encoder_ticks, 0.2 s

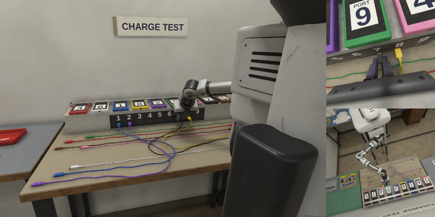R joints 69 97 -99 108 -116 58 59, 828 -149 48, 57 -9 -82, -16 -99 0, 15. Torso joints 593. Base. Camera 54 271 410, 87 -36 -33, -38 -92 0
2831,3150,927,3279,727,2711,2719,15,593,0,0,2048

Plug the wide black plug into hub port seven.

2814,3146,924,3253,722,2707,2712,0,593,0,0,2048
